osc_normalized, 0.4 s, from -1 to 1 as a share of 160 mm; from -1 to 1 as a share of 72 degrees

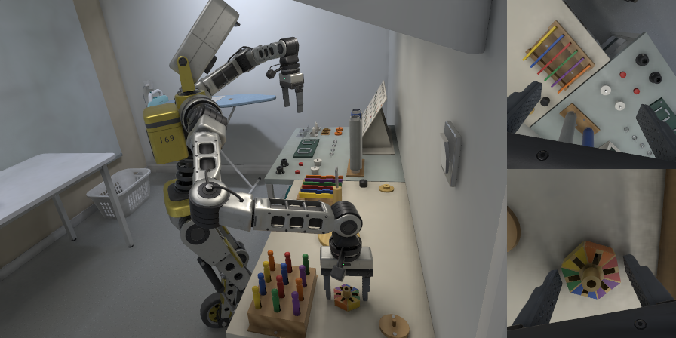R 248 -604 23, -1 -1 -100, -88 48 0, 72. L 403 -10 337, 0 0 -100, 0 100 0, 110. Base. Camera -61 -1116 628, 22 89 -40, 94 -30 -13

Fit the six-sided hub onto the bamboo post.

[0.000, -0.001, -0.037, 0.000, 0.000, 0.000, -0.26, 0.000, 0.000, 0.000, 0.000, 0.000, 0.000, -1.00, 0.000, 0.000, 0.000]
